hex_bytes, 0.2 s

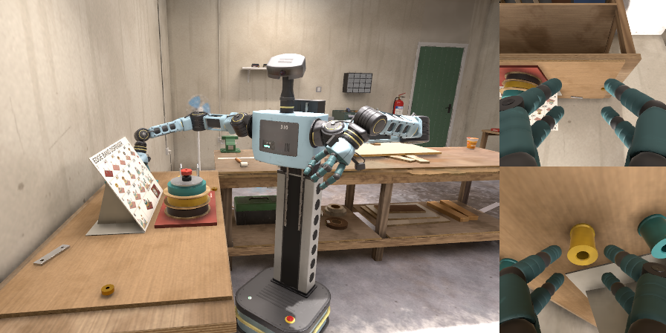R -544 446 1384, -8 93 -35, 97 -1 -24, 46, tips 19 -31 131, 19 31 131, -19 31 131, -19 -31 131. L 195 253 828, -66 75 -8, 12 0 -99, 46, tips 19 31 131, 19 -31 131, -19 -31 131, -19 31 131. Base. Camera 1322, 0 26 97, 100 -2 0

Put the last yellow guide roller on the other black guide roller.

7FF802805800800800961800800800800800800800800800800800800800800800800800800977800800800800800800800800800800800800800800800
